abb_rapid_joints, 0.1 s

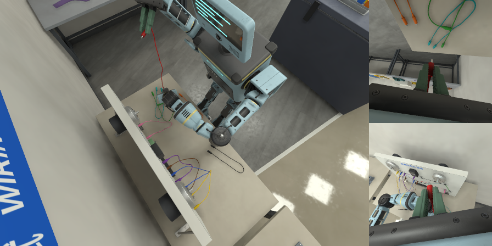R joints 160 25 -69 74 102 -96 31, 457 -100 711, 64 37 -67, 50 -87 1, 12. L joints 103 14 -79 96 101 -62 152, 423 -124 227, -17 -64 -75, 97 -26 0, 11. Torso joints 445. Base. Camera 657 403 1133, -22 -30 -93, -80 60 -1
T_ROB_R: MoveAbsJ [160.1,25.3,-69.4,73.6,101.5,-96.1,30.8], vmax, fine, tool0;
T_ROB_R: g_MoveTo 11.6;
T_ROB_L: MoveAbsJ [103.0,14.1,-79.0,95.8,100.5,-61.7,151.7], vmax, fine, tool0;
T_ROB_L: g_MoveTo 11.1;
Set_torso [445.5];
Set_base [0.0,0.0,0.0];

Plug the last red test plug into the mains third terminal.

T_ROB_R: MoveAbsJ [159.3,26.3,-69.3,75.6,101.4,-95.7,31.4], vmax, fine, tool0;
T_ROB_R: g_MoveTo 0.0;
T_ROB_L: MoveAbsJ [103.3,14.7,-78.6,96.4,100.9,-62.0,151.9], vmax, fine, tool0;
T_ROB_L: g_MoveTo 0.0;
